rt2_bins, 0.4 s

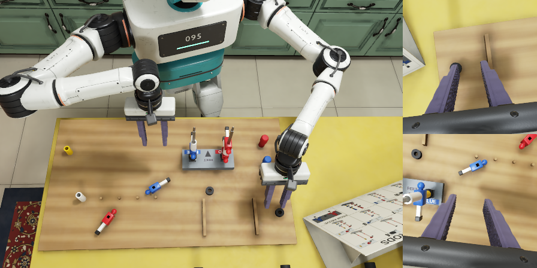R 355 -184 207, 21 -6 -98, -30 -95 -1, 48. L 626 116 109, 35 -11 -93, -28 -96 0, 38. Base. Camera 766 -221 1103, -39 18 -90, 32 95 5

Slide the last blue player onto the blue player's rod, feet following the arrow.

0 149 93 98 136 151 33 159 128 128 128 128 128 128 179 128 128 128
